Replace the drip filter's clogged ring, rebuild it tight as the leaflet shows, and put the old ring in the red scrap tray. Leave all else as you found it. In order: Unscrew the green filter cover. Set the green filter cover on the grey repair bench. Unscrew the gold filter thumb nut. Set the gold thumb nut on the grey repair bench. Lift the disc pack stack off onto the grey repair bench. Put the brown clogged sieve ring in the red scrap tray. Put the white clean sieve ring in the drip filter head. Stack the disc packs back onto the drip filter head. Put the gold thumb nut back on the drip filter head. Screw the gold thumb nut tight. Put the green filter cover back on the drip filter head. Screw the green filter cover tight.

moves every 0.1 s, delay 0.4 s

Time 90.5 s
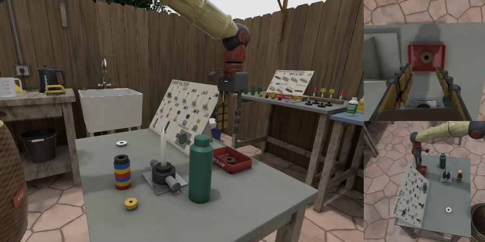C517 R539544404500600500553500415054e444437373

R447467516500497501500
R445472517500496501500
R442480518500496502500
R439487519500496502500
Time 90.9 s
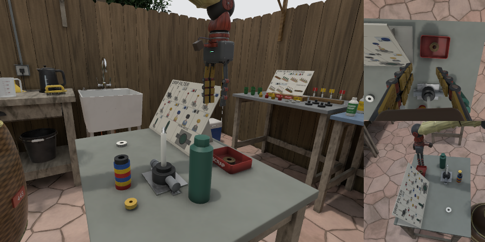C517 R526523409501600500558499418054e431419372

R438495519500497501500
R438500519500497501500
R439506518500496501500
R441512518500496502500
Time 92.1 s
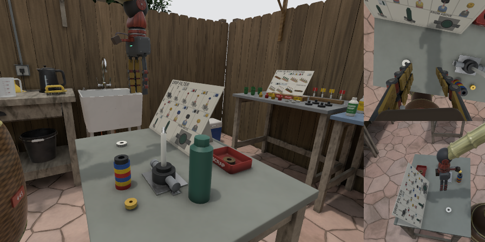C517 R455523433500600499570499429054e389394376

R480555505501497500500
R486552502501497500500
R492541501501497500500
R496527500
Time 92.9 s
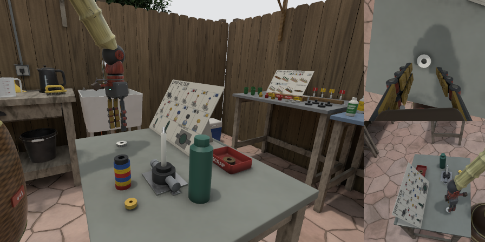C517 R434561439500600499576500435054e393407391

hold
hold
hold
R500499499
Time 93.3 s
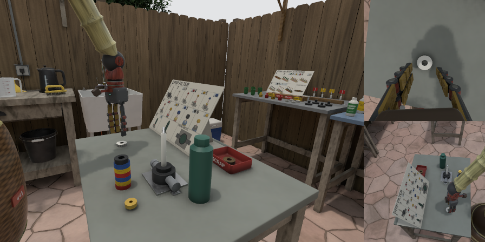C517 R434565439500600500577500436054e394409392

hold
hold
R500498499
hold
hold
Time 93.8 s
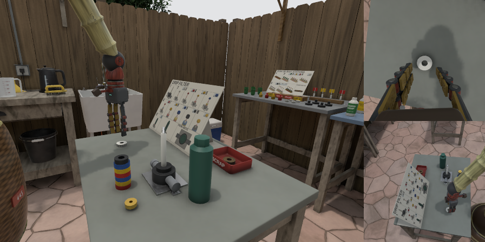C517 R434565440500600500577500436054e394409393

R501507501500500500508
R503517502
R503524502
R501523501
R499517499
R498511498
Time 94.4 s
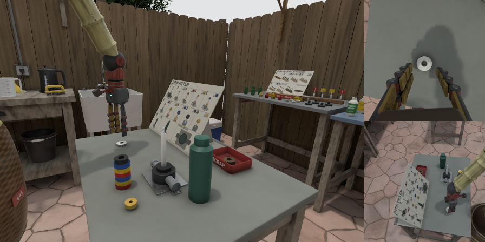C517 R435566440500600500577500436054e395410393

R499505498
hold
hold
hold
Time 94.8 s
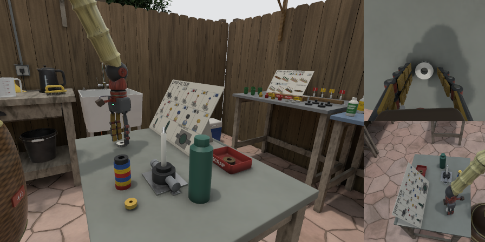C517 R436575441499600499577500436062e399416398

R500498499500500500460
R500498499500500500460
R500498499500500500460
hold
R499498499500500500460
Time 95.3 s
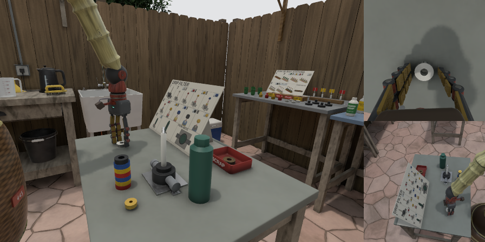C517 R436577440500600500577500436062e400417399

R499499499500500500460
R499499499500500500460
R499499499500500500490
R499499499500500500490
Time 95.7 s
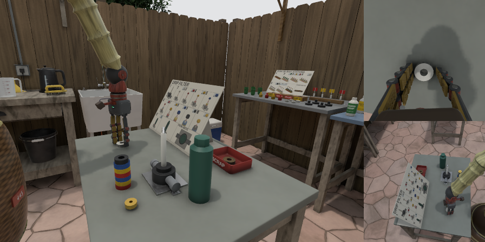C517 R436577441500600500577500436049e400417399

R499499499500500500490
R500493498
R501483497501501500500
R507470490501504500500
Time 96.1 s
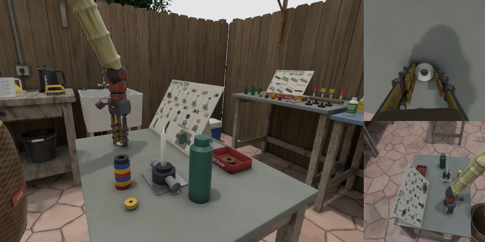C517 R436577441500600499577500436040e400418399

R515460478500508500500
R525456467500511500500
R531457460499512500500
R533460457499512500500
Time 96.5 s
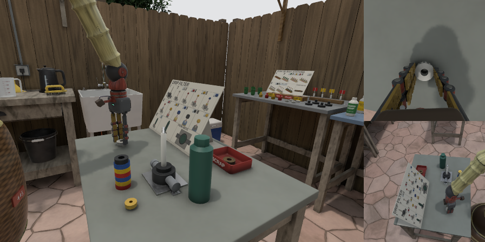C517 R436573440500600500576500435039e399416397

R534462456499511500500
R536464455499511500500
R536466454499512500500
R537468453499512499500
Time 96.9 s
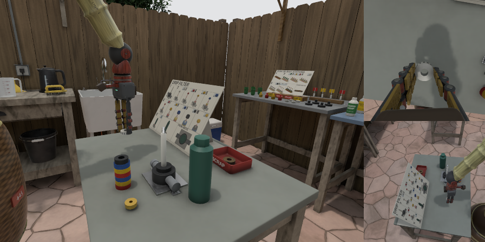C517 R446557427500600501566501424040e397405384

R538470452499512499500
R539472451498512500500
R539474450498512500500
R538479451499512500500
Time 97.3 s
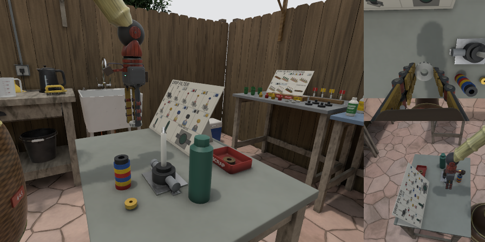C517 R461543409499600501552501415040e397399371

R536486453499512499500
R529495462499510499500
R519506475499508499500
R509509487
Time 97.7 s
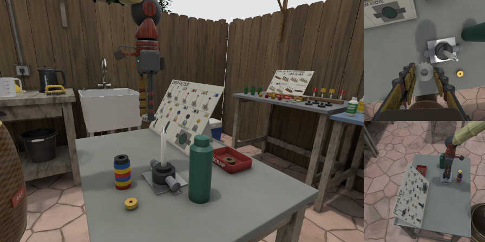C517 R477532389499600500538501407039e400396361

R503506495499502500500
Re509498503
hold
hold
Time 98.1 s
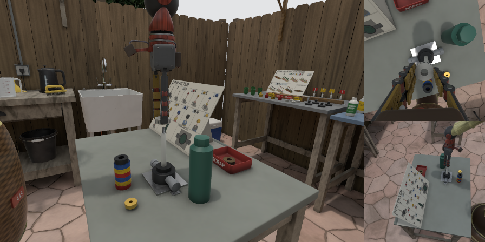C517 R487532376499600500525501403039e405397355

hold
hold
hold
R499499499
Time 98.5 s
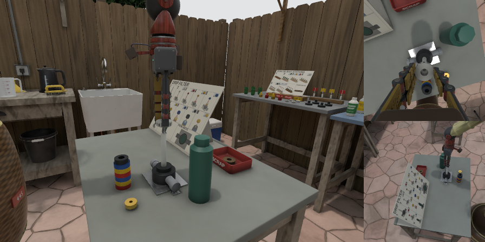C517 R488533376499600500524500403039e407398355

R499501499
R499503499
R499504499
R499504499
R499504499
R499503499
R499503499
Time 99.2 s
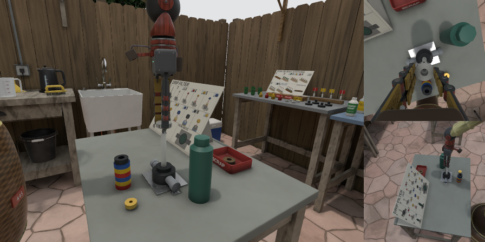C517 R488534376499600500524500403039e408398356

R499503499
R499504499
R499504499
R499504499
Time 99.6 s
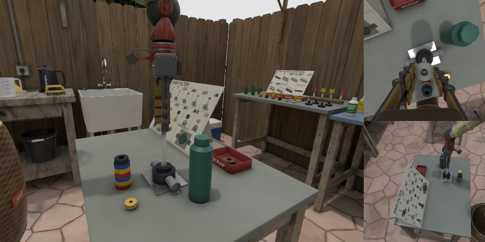C517 R488536376499600500524500403039e409399356

R499504499
R499504499
R499503499
hold
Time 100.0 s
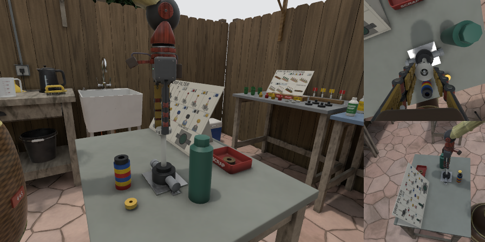C517 R488538376499600500524500403039e410400356

hold
hold
R499507499
R499516499
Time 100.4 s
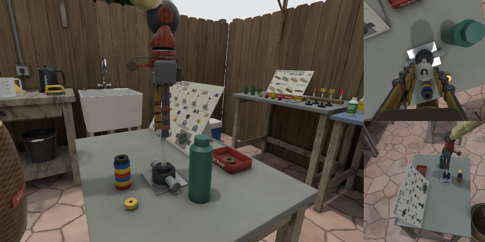C517 R488540376499600500524500403039e411401356

R499526499
R500530499500500499500
R499532499
R499530499
R500526499
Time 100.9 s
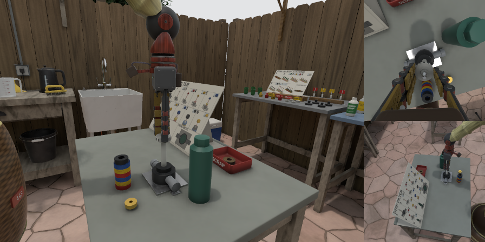C517 R487545376499600500524500403039e413402357

R499520499
R499514499
R499509499
R500504499
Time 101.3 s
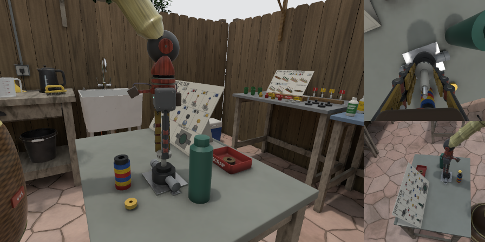C517 R488558376499600499524499403039e419409359

hold
hold
R499500499500500500522
hold
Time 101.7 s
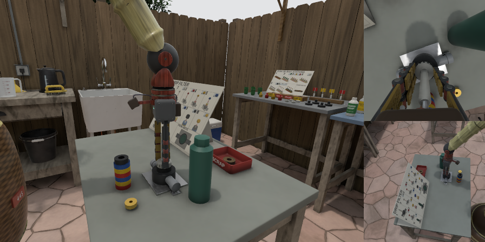C517 R488564376500600500524500403039e423413360

hold
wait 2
R499496500
R499488499
R499477499
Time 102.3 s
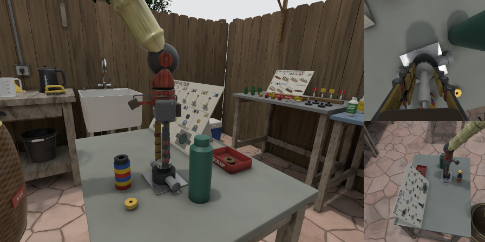C517 R488565376500600500524500403042e423413360

R500462499
R500449499
R499441499
R498439499
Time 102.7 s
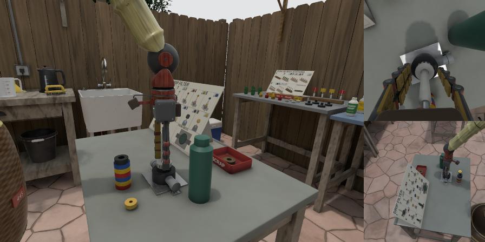C517 R487564376500600499524500403062e422412359

R497439499
R494442498
R487455495
R479472493
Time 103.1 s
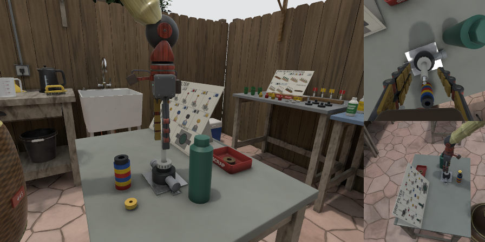C517 R487545376500600500524500403062e413403357

R469497490
R463516489
R460534488
R462542488
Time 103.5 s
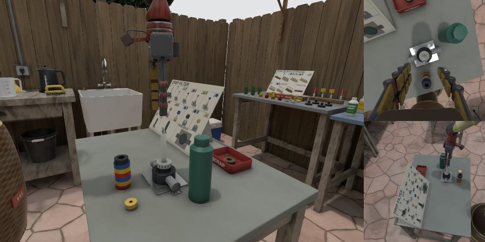C517 R485523375501600500524500403062e400393354

R466546489
R472544491
R481534494
R489524496
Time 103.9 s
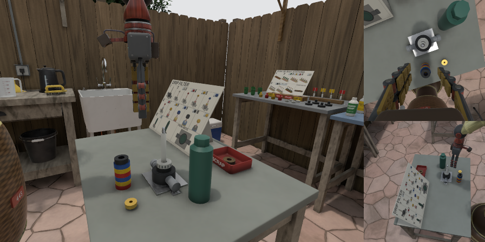C517 R472528371500600500524500403062e393391352

R495510498
R497503498
hold
hold
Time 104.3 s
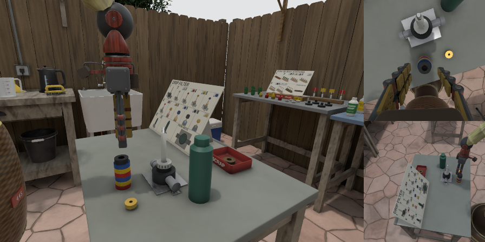C517 R460546368500600499524500403062e396394352

hold
R499508499
R498518499
R498531499
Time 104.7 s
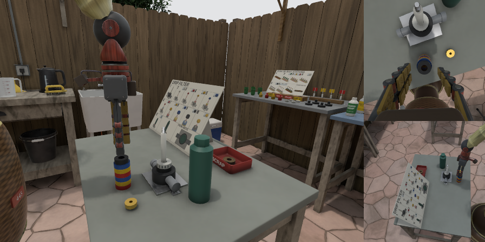C517 R459549367500600499524500403062e397395353

R499537499
R499539499
R499534499
R498528499
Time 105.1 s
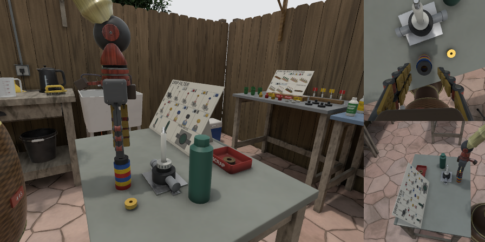C517 R459553367500600499524500403062e400397353

R499523499
R500517499
R499511499
R499505499
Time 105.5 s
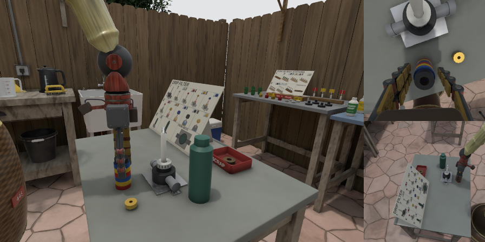C517 R459568367499600499524500403062e411406356

hold
hold
hold
R499498499500501500460
